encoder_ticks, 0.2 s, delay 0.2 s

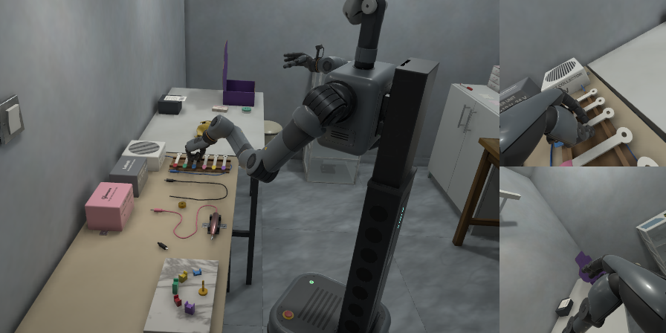R joints -8 16 40 138 -144 58 -109, 506 -375 386, 88 40 -26, 43 -90 10, 96, tips 17 -13 122, 29 106 123, 6 107 125, -18 107 121. L joints 31 13 -41 74 -6 -70 84, 666 77 24, 12 -16 -98, -86 -51 -2, 0, tips 25 -37 124, 25 -61 124, 6 -36 73, -12 -33 68. Torso joints 671. Camera -317 1295 818, 45 -76 -46, -85 -53 5
1960,2235,2504,3614,414,2710,803,96,17,-13,122,29,106,123,6,107,125,-18,107,121,2403,2191,1586,2894,1982,1249,3000,0,25,-37,124,25,-61,124,6,-36,73,-12,-33,68,671

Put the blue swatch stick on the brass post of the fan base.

1960,2235,2505,3614,415,2710,803,96,17,-13,122,29,106,124,6,107,125,-18,107,121,2403,2193,1590,2908,1983,1237,2995,0,26,-45,121,25,-55,122,6,-36,74,-13,-33,69,671
